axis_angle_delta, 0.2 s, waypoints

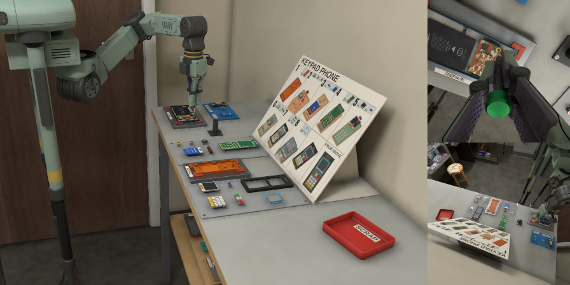R 576 -156 933, 0 0 -100, 28 -96 0, 6. Base. Camera 32 -1436 1420, 40 81 -42, 90 -43 3

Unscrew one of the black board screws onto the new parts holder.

position: 0.1 -0.3 -0.3; rotation: 0.01 0.01 1.00 30.0; gripper: 0.0
base: 0.0 0.0 0.0
